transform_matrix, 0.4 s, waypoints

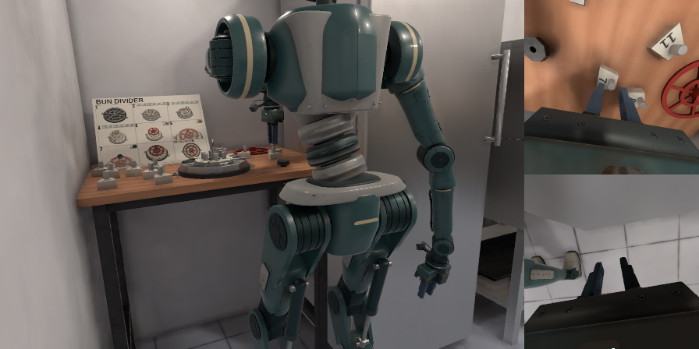R 77 -428 442, 24 2 -97, 7 -100 0, 30. L 527 -67 954, 0 0 -100, 100 1 0, 27. Base. Camera -743 468 1131, 91 -35 -22, -36 -93 -4
right matrix: 0.967 0.070 0.244 0.077 0.067 -0.998 0.020 -0.428 0.244 -0.003 -0.970 0.442; gripper: 0.030
left matrix: -0.005 1.000 0.001 0.527 1.000 0.005 0.000 -0.067 0.000 0.001 -1.000 0.954; gripper: 0.027
base: 0.000 0.000 0.000

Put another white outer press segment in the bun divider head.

right matrix: 0.965 0.078 0.252 0.077 0.072 -0.997 0.033 -0.427 0.253 -0.013 -0.967 0.442
left matrix: 0.005 1.000 -0.001 0.526 1.000 -0.005 -0.008 -0.067 -0.008 -0.001 -1.000 0.927; gripper: 0.030
